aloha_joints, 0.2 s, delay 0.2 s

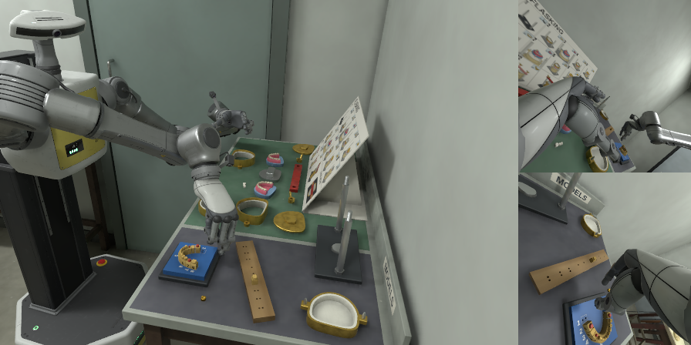R joints 109 56 -116 105 73 -77 106, 707 -289 75, -12 -16 -98, 79 -62 1, 16, tips 15 28 135, 17 74 136, 7 47 78, -11 43 71. L joints 18 42 -3 111 -77 36 -143, 570 162 193, 3 -100 -2, -99 -2 -17, 104, tips 9 10 133, 25 -112 135, 7 -113 135, -11 -113 131. Torso joints 595. Camera 952 -893 587, -22 87 -45, 96 27 4
[0.313, 0.735, -0.049, 1.929, -1.343, 0.630, -2.499, 1.00, 0.009, 0.010, 0.133, 0.025, -0.112, 0.135, 0.007, -0.113, 0.135, -0.011, -0.113, 0.131, 1.896, 0.982, -2.025, 1.826, 1.273, -1.338, 1.850, 0.16, 0.015, 0.028, 0.135, 0.017, 0.074, 0.136, 0.007, 0.047, 0.078, -0.011, 0.043, 0.071, 0.595]

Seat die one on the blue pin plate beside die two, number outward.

[0.314, 0.736, -0.049, 1.930, -1.344, 0.629, -2.496, 1.00, 0.009, 0.010, 0.133, 0.025, -0.112, 0.135, 0.007, -0.113, 0.135, -0.011, -0.113, 0.131, 1.832, 1.083, -2.017, 1.743, 1.132, -0.911, 1.291, 0.15, 0.015, 0.029, 0.135, 0.016, 0.073, 0.135, 0.007, 0.047, 0.080, -0.011, 0.043, 0.071, 0.595]
